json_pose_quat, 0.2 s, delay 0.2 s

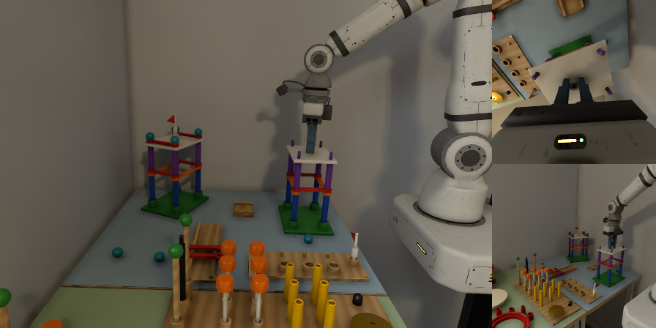R 416 -65 205, 0 0 -100, -23 -97 0, 18. Camera 585 856 433, 0 -96 -29, -100 -1 4
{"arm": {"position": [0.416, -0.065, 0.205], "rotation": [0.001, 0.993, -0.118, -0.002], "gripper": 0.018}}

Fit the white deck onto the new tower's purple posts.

{"arm": {"position": [0.416, -0.065, 0.204], "rotation": [0.000, 0.993, -0.118, -0.001], "gripper": 0.036}}
